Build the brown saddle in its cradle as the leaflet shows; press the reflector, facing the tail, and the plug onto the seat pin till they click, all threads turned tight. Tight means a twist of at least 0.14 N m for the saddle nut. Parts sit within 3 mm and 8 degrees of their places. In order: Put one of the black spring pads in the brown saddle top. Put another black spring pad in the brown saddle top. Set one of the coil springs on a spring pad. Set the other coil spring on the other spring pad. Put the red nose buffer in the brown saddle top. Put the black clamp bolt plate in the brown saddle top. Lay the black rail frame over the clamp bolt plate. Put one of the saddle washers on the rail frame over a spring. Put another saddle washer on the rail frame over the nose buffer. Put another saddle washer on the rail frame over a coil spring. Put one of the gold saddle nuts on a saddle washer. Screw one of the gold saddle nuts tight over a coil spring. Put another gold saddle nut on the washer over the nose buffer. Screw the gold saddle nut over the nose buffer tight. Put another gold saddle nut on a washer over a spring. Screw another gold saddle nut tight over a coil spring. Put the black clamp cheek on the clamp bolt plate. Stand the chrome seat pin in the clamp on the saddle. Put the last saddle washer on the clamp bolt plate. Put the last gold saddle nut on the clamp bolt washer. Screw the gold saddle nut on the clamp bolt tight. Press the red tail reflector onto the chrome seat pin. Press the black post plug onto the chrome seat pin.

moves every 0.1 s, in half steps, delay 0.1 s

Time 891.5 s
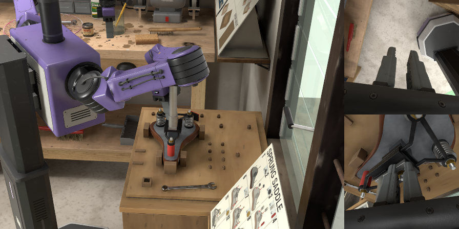C532 R501719588521597487556500583012e511635520 L435694709500600500516500401021e352650706

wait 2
R501500501500524500500
R501500501500550500500
R504500504500590500500
R506500503500620500500
R507500504500640500500
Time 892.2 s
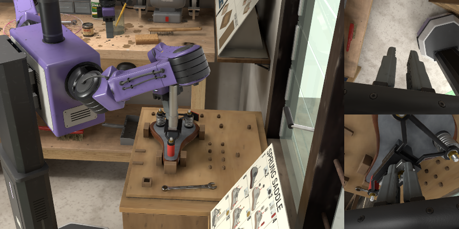C532 R502719589516597481577500563012e512636522 L435694709500600500516500401021e352650706

R508500503500650500500
R510500502501652499500
R508500500501654499500e508546468
R509500497500654497500
R509500497499652499500
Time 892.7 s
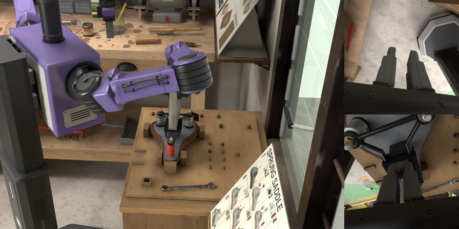C532 R503719589492597477595500469012e514642522 L435694709500600500516500401021e352650706

R507500496500632500500
R506500494499606501500
R504500496499568499500
R503500497499536499500
hold
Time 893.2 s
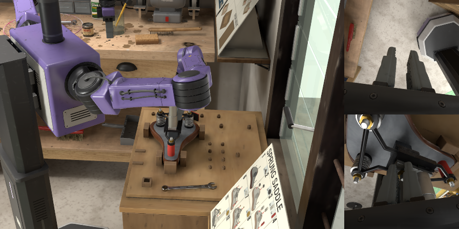C532 R504719588478597489547500412012e514649513 L435694709500600500516500401021e352650706

L500500500
hold
hold
R503500500500500500510
R503500500500498500507
hold
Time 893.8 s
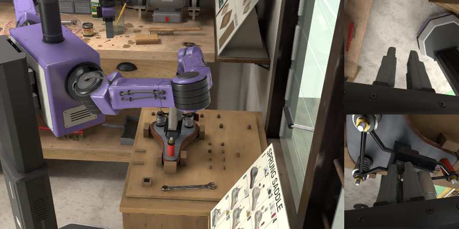C532 R504719588478597490543500410017e513650512 L435694709500600500516500401021e352650706

hold
R499500499500496500500
R497500500500476500500
R499500501500450500500
R497500503500412500500
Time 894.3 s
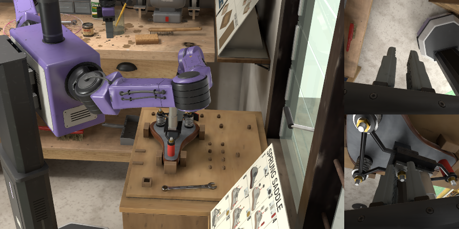C532 R504719588478597489546500411019e513649512 L435694709500600500516500401021e352650706

R496498504499382499500
R493498504499360499500
R491498503500350500500
R491500503500346500500
R492500500500346500500
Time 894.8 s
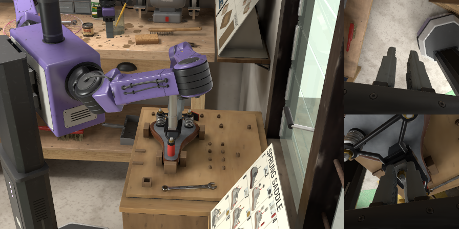C532 R503719589492597477594500467019e514643521 L435694709500600500516500401021e352650706

R493500498500344500500
R493498496500348500500e486476488
R494498497499368499500e488484481
R496500496499394499500
R497500497499432499500
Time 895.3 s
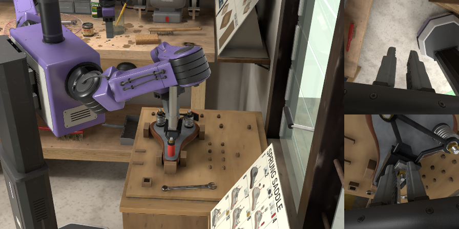C532 R502719589515597482578500563019e512637522 L435694709500600500516500401021e352650706

R499500499500464500481
hold
hold
hold
hold
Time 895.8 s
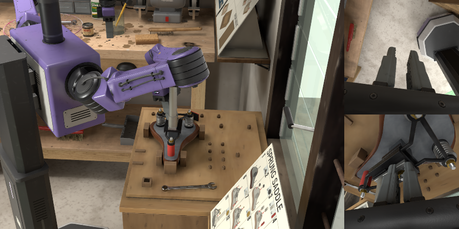C532 R502719588521597487556499583012e511636520 L435694709500600500516500401021e352650706

hold
R500500500500524500500
R501500501500550500500
R503500503500590500500
R504500504500620500500
R507500504500640500500
R508500503500650500500
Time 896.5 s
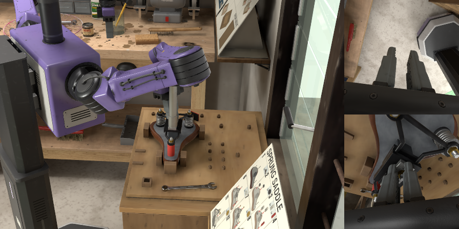C532 R502719589514597480583500556012e512637523 L435694709500600500516500401021e352650706

R508500500500654500500
R508500500501654499500
R509500497501654499500
R509500497500650500500
R507500496500632500500
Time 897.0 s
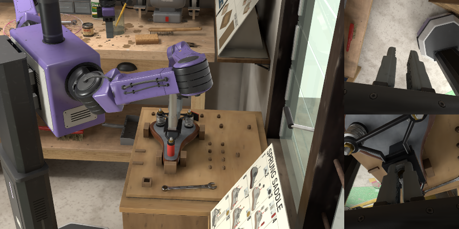C532 R503719589490597478591500459012e514644520 L435694709500600500516500401021e352650706

R507500496499606499500
R504500496499568499500
hold
hold
hold
